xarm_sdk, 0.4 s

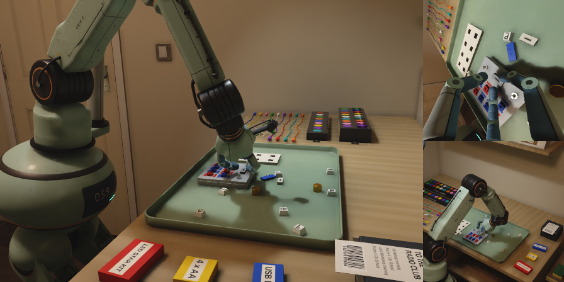R 436 64 53, 0 69 -72, -5 -72 -69, 24, tips 0 -21 147, 17 10 147, -18 10 146. Base. Camera 644 -768 352, -32 91 -27, 95 32 -4
arm.set_servo_cartesian([435.6, 63.9, 52.6, -136.4, 2.0, -2.1])
arm.set_gripper_position(146)
arm.move_thumb(0.0, -20.7, 147.0)
arm.move_index(17.3, 9.8, 146.6)
arm.move_middle(-17.6, 9.8, 146.4)
base.move(0.0, 0.0, 0.0)

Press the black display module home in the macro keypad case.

arm.set_servo_cartesian([445.8, 67.3, 53.6, -158.4, -9.5, 22.9])
arm.set_gripper_position(148)
arm.move_thumb(0.0, -21.0, 147.0)
arm.move_index(16.9, 10.2, 146.7)
arm.move_middle(-17.8, 9.8, 146.3)
base.move(-0.1, 0.2, 0.0)
